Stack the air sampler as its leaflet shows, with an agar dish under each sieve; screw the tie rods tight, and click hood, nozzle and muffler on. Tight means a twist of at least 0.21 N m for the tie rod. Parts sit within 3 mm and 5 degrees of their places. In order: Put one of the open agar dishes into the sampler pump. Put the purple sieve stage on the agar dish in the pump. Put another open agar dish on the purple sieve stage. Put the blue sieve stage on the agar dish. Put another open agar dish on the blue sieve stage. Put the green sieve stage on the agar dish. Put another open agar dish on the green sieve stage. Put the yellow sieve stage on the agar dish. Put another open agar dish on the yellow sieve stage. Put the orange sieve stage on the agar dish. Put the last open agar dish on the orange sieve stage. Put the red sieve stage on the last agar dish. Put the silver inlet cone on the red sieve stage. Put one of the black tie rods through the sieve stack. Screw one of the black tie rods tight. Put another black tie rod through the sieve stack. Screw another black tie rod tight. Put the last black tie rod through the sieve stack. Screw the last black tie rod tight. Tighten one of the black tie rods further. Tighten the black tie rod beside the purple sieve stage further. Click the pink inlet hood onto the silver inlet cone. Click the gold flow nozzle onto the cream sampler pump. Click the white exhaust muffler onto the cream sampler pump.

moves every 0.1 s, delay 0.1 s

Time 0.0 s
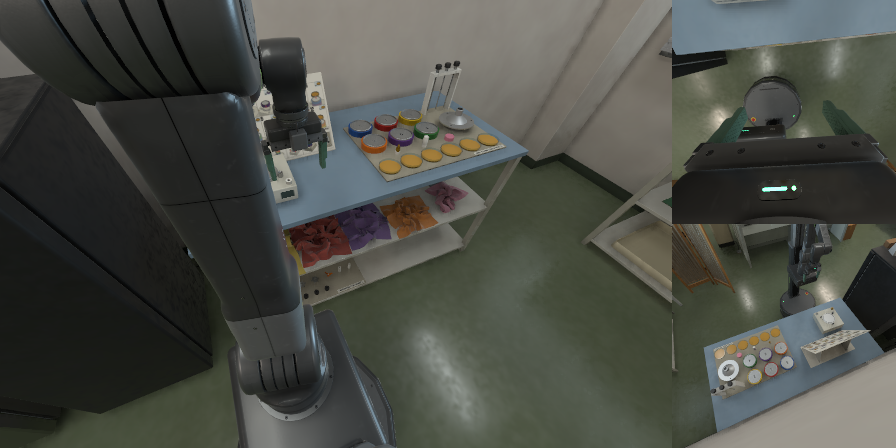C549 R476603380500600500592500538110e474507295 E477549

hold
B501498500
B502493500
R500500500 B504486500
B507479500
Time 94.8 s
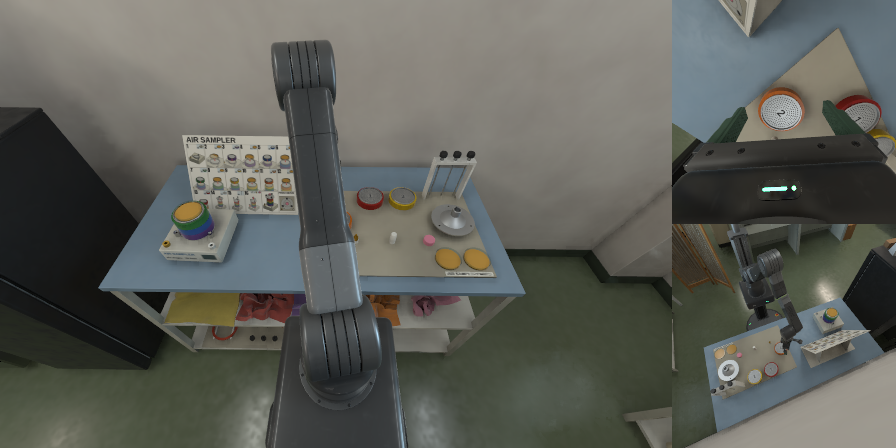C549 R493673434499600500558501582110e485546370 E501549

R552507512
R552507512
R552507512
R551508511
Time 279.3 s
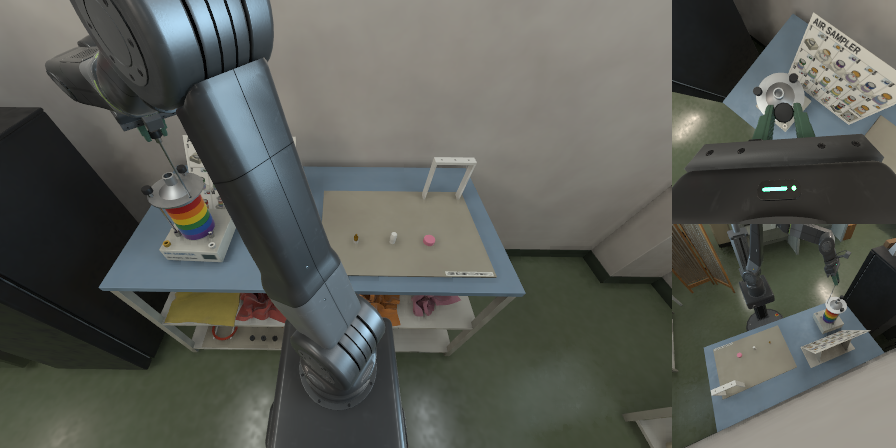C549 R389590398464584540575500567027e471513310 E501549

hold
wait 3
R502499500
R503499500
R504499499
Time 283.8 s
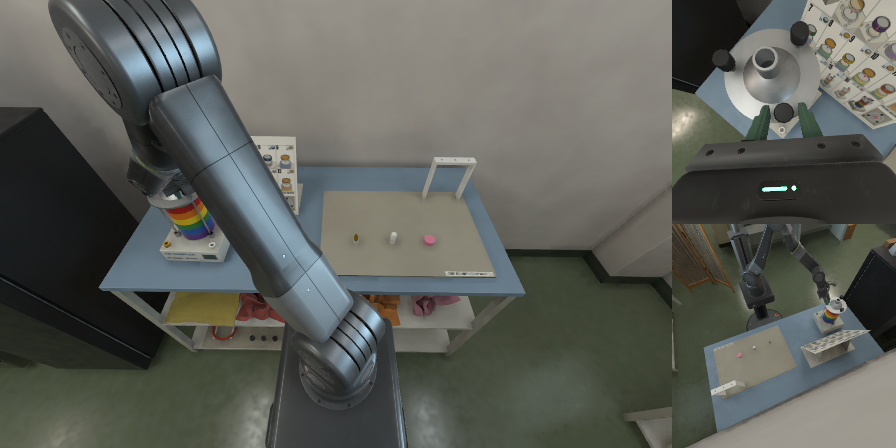C549 R389636397465585539570497571040e454523322 E501549

R503499500510457476500
R502499499509454476500
R501499499508452477500
R501500498507451479500
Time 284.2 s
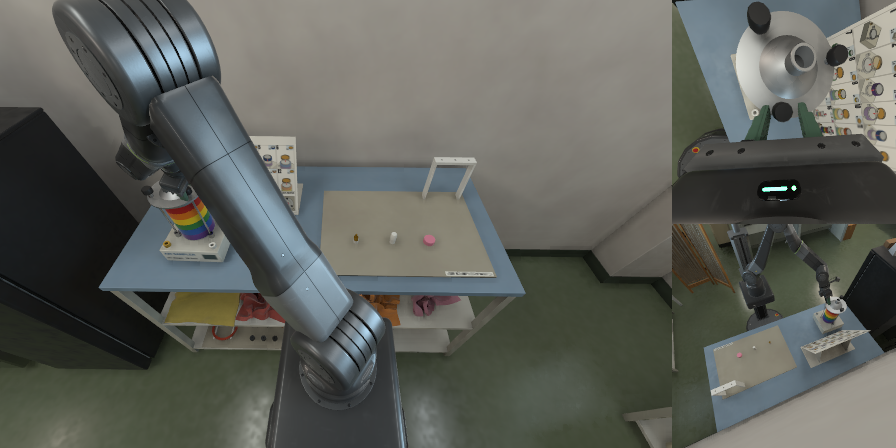C549 R390635397472591531509471595040e453524324 E501549

R501500498505451480500
R501500499504450481500
R501500499503449482500
R502499499503449484500
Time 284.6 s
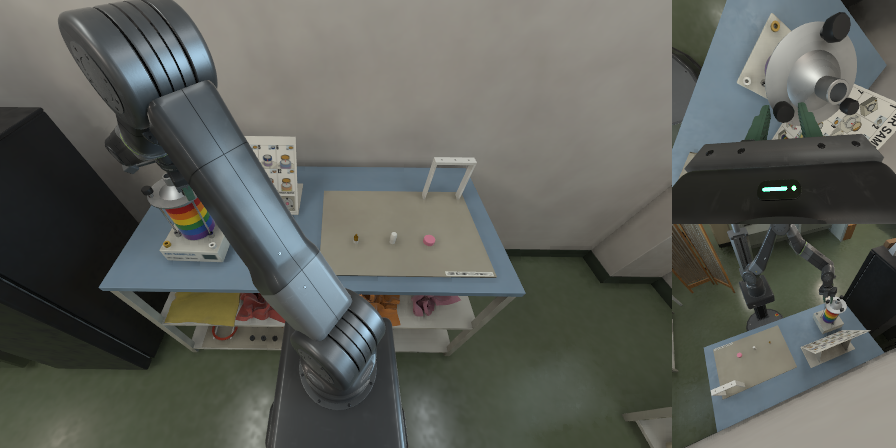C549 R390636397481596520435473571040e450526326 E501549

R502499498501449486500
R502499498500448487500
R501500499499448488500
R501500499497448489500
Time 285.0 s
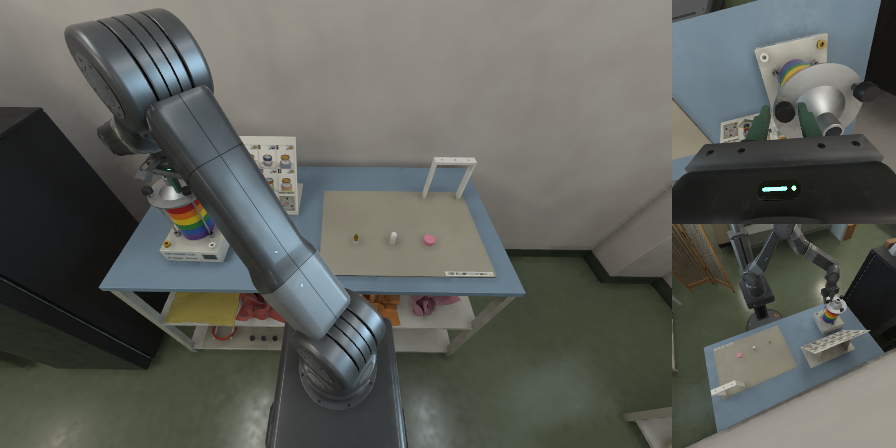C549 R390636397491599510401490504040e448529329 E501549

R501499498496448491500
R502499498495451493500
R501499499497469496500
hold
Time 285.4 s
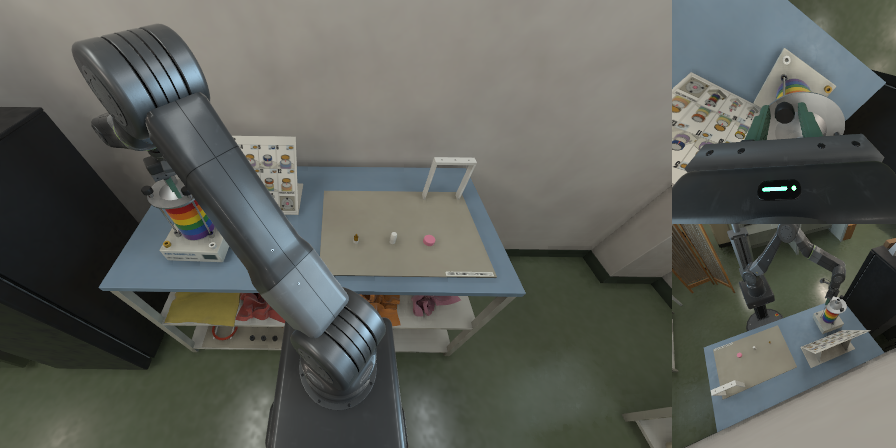C549 R390636396499600500422500437040e444534333 E501549

R501499499500498500500
hold
hold
R501499499500502500484
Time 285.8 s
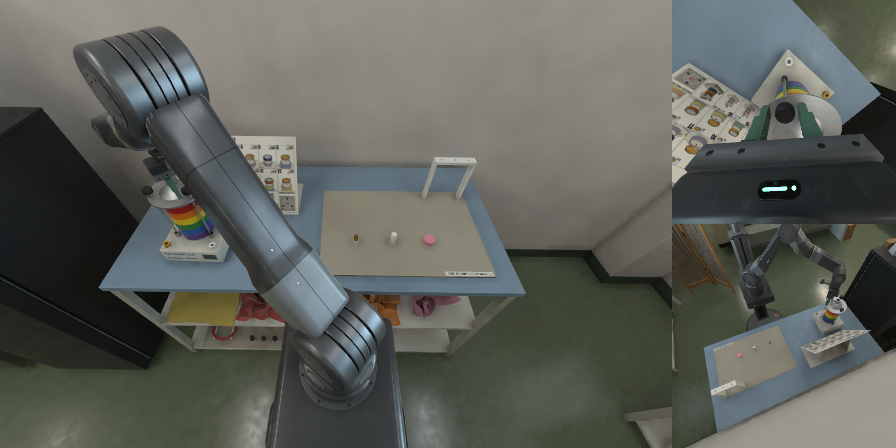C549 R390636397500600500425500434040e443534333 E501549

R501499499500508500500
R501499499500526500500
R501499499500545500500
R501499499500555500500
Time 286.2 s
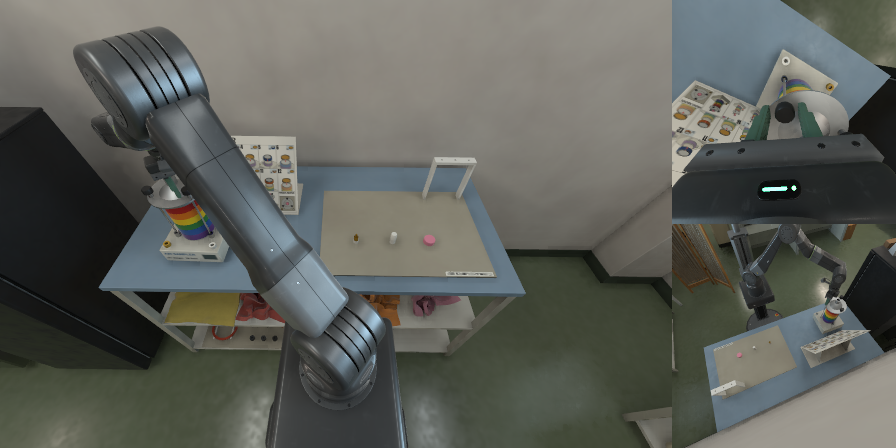C549 R390636397500600500410500456034e443534333 E501549

R502499499500557500500
R502499499500557500500
R502499499500556500496
R501499499500556500500
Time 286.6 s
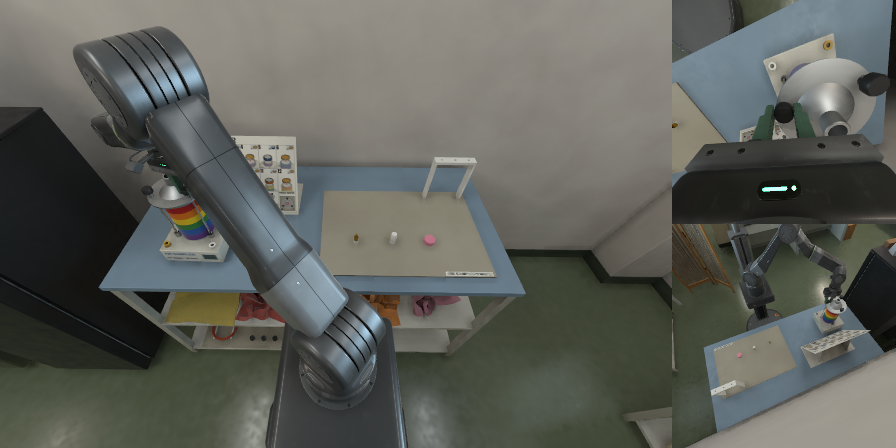C549 R390636396500600500407500538027e444534333 E501549

R501499499500557500500
R501499499500557500500
R501499499500557500500
R501499500500557500500
